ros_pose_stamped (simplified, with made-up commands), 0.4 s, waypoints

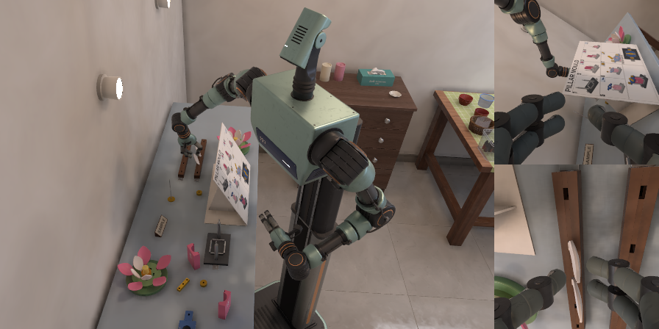R 111 -684 896, -32 -9 -94, 82 -53 -22, 18, tips 0 -18 146, 12 17 147, -12 17 147. L 139 13 1097, -15 -99 -8, -45 14 -88, 20, tips 0 19 145, 12 -18 147, -12 -18 146. Base. Camera 769 829 2192, -42 -65 -64, -86 51 5
right_pose: {position: {x: 0.1108, y: -0.6843, z: 0.8963}, orientation: {x: -0.860, y: -0.482, z: 0.162, w: 0.039}}
right_gripper: {position: 0.0180}
right_thumb: {thumb_x: 0.0000, thumb_y: -0.0180, thumb_z: 0.1455}
right_index: {index_x: 0.0115, index_y: 0.0172, index_z: 0.1469}
right_middle: {middle_x: -0.0115, middle_y: 0.0171, middle_z: 0.1466}
left_pose: {position: {x: 0.1388, y: 0.0128, z: 1.0974}, orientation: {x: 0.125, y: -0.724, z: 0.644, w: 0.213}}
left_gripper: {position: 0.0200}
left_thumb: {thumb_x: 0.0000, thumb_y: 0.0188, thumb_z: 0.1452}
left_index: {index_x: 0.0115, index_y: -0.0185, index_z: 0.1467}
left_middle: {middle_x: -0.0115, middle_y: -0.0181, middle_z: 0.1462}
base: {forward: 0.0000, left: 0.0000, turn_left: 0.000}

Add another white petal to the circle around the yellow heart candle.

right_pose: {position: {x: 0.1056, y: -0.6855, z: 0.8749}, orientation: {x: -0.859, y: -0.484, z: 0.163, w: 0.037}}
right_gripper: {position: 0.0177}
right_thumb: {thumb_x: 0.0000, thumb_y: -0.0181, thumb_z: 0.1455}
right_index: {index_x: 0.0115, index_y: 0.0171, index_z: 0.1470}
right_middle: {middle_x: -0.0115, middle_y: 0.0166, middle_z: 0.1465}
left_pose: {position: {x: 0.1386, y: 0.0128, z: 1.0974}, orientation: {x: 0.124, y: -0.724, z: 0.644, w: 0.213}}
left_thumb: {thumb_x: 0.0000, thumb_y: 0.0182, thumb_z: 0.1451}
left_index: {index_x: 0.0115, index_y: -0.0184, index_z: 0.1467}
left_middle: {middle_x: -0.0115, middle_y: -0.0180, middle_z: 0.1463}
